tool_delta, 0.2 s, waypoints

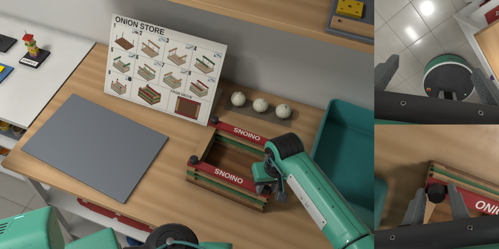R 247 930 445, 0 100 -1, -99 0 -12, 33. L -701 849 521, 0 100 0, 91 0 40, 110. Base. Camera 1060, 2 81 58, 100 -2 0

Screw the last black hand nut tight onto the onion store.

R500500500500500500467 L500500500500500500500 B500500500
